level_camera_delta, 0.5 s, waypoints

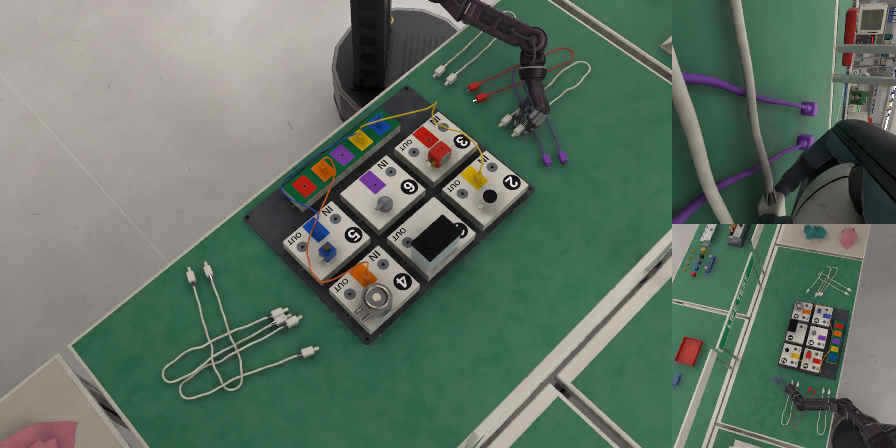R 371 1472 969, -53 69 -49, 68 0 -74, 4, tips 13 27 104, 13 50 105, 6 37 59, -8 33 53, -17 33 47. Base. Camera 1486, -5 90 44, 100 5 0

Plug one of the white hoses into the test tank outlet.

R500453500500500500496t501512496i502489496m500500495r500500497l500500497 B500500500
